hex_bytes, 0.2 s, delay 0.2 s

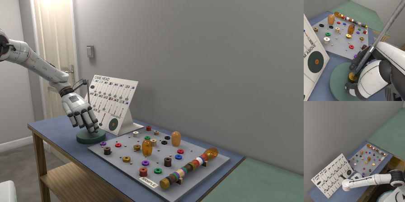R -297 378 973, 25 96 10, 61 -7 -79, 41, tips 23 34 176, 34 96 178, 9 96 178, -14 58 90, -31 56 83. Base. Camera 429, 0 24 97, 100 0 0

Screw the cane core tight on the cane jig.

7FE81280090984243BB4D7EB8117FD8008008008008008008017FA80D7F97F380D800800800
